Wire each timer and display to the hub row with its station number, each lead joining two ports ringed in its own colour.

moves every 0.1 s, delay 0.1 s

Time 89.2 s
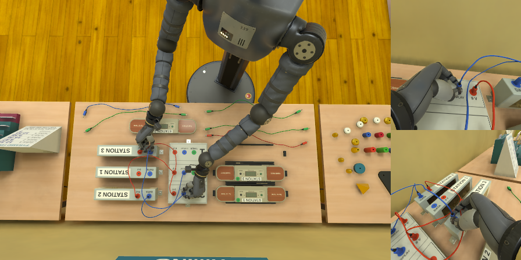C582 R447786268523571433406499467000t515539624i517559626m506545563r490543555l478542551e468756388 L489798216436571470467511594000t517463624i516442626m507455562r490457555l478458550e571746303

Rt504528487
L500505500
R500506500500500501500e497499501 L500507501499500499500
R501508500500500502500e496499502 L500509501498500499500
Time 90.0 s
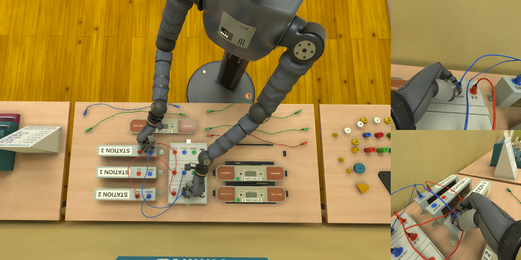C582 R447787268519571432406494467000t515539624i517559626m506545563r490543555l478542551e467755389 L489799217437570466467516593000t517462624i516442626m507455562r490457555l478458550e569746304

R502515500501500502500 L499516502498500498500
R502516500502500502500 L499517502t500472487i506531484
R501516499502500501500 L500516501501500498500
hold
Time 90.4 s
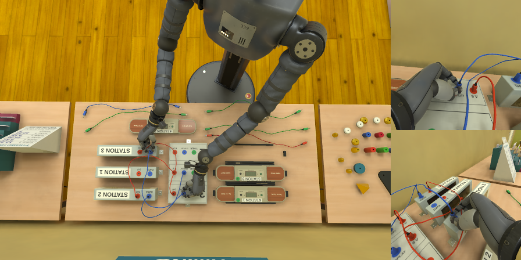C582 R448787268517570430406489467000t517540624i517560626m506545563r490543555l478542551e468756390 L489800217437569463467520592000t518461624i516441626m507455562r490457555l478458550e568746305

hold
R499515498504500496500 L500517500
R498516497504500494500 L501519500503500499500
L501519500t501474487
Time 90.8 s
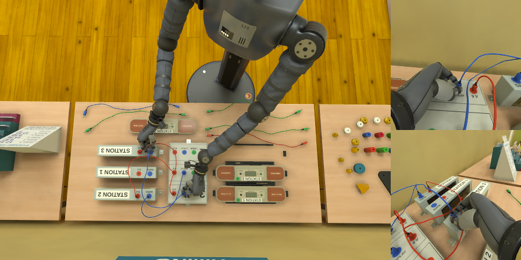C582 R447788268518570431406491467000t517540624i517560626m506545563r490543555l478542551e468756389 L489800217437568463467520592000t518460624i516441626m507455562r490457555l478458550e568746305

hold
hold
hold
R501510498i504470486 L500512500t499481492i504526489
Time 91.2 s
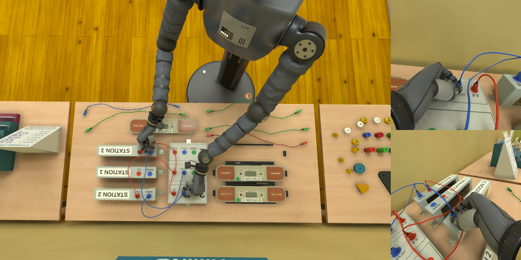C582 R447789268519570431406493467000t518540624i517560626m506545563r490543555l478542551e467756389 L489801217437569463467520592000t520459623i516440627m507455562r490457555l478458550e568746305

R501509498t500519492i503478491m500500502r500499502l500499501 L500510500t499493498i501509498
R501506498t498502498i500492497m500499506r500498506l501498505 L500507500t500501500i500499500
R501503498t497491500i498502499m500498508r500499506l500499505 L500504500t500502500i500498500
R501501498t497489501i497504500m500500506r500498508l501498507 L500501499t500504500i500498499
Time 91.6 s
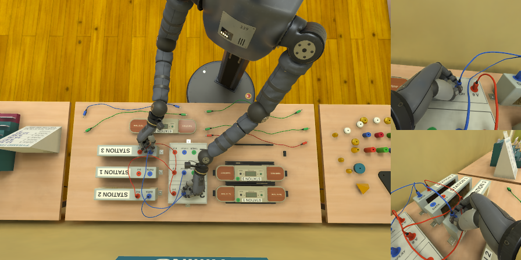C582 R447789268519571432406494467000t517539624i517561626m506544567r490542559l478540554e467756389 L489802217438570464467519593000t520460623i516437627m507455562r490457555l478458550e568747305

R501499499t498490501i498504500m500500503 L500497500t500505500i500498499
R501496501t499495500i498503500m500500502 L502493502t497508501i499497499m500501505r500502504l501502502
R500495503t500499500i498502500m500500502l500500501 L505491503t496507501i499499499m500501506r500501503l500502505
R499493505t500501500m500500502 L506485503r500502507l500501504e516504499
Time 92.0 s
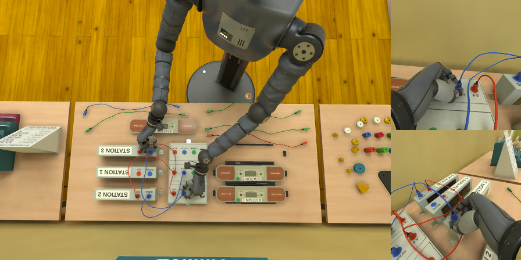C582 R447788268520571433406495467011t515528624i515564625m507544572r490540566l479539559e467756389 L489800217438570465468518593007t519467624i516435626m507456565r490458557l478460552e570747306

R498489506m500500502 L507477503i500501500r500501504l500501506
R498479507 L512471506501500498500t499501500i500501500m499500502
R499470507501499501500e488496505 L517468509502500496500r500500502l501500504
R505466506502497503500i500499500e486495502 L526473514502500494500t499500500m500500502r500500502l501500502
